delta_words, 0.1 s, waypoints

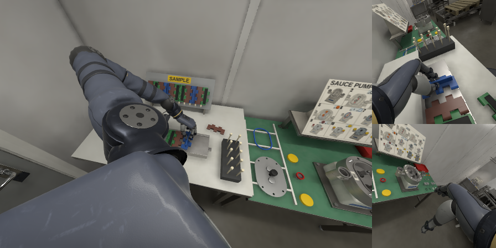R 558 378 -188, 22 97 13, 84 -26 48, 96, tips 15 -12 123, 21 106 124, 4 106 125, -13 107 122, -28 104 102. L 12 586 364, -1 95 -31, -99 4 14, 1, tips 15 -38 124, 24 -53 126, 6 -55 125, -10 -42 56, -22 -42 51. Base. Head 60 52. Camera 680, 0 79 62, 100 0 0

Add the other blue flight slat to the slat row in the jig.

R up 1 near 1 tipaway 0t500500500i500500500r500500500 L left 1 down 8 ccw 3 tipright 2 close 1t503486495i498507497m499506497r501500500l500500500 B500500499 E499500
